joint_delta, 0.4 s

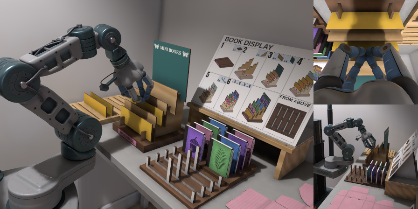R joints -28 9 -50 129 16 67 -50, 447 109 163, 57 8 -82, 48 78 40, 9, tips 0 -14 156, 14 0 156, 0 14 156, -13 0 156. Torso joints 378. Base. Camera 2 -690 492, 50 79 -36, 86 -51 8

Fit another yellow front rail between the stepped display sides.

R297687559409554576457512t500494501i506500502m500506502r493500501 B500500500
